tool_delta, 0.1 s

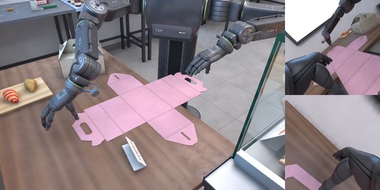R -271 499 524, -12 99 -7, -81 -14 -57, 81, tips 13 -10 103, 18 89 104, 3 90 105, -11 90 102, -24 88 86. L 208 427 722, -29 96 -1, 87 27 41, 81, tips 13 10 103, 18 -89 104, 3 -90 105, -11 -90 102, -24 -88 86. Base. Camera 539, -1 60 80, 100 1 0

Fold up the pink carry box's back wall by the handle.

R500500500t500500500i500500500m500500500r500500500l500500500 L511493507506506522500 B500500500
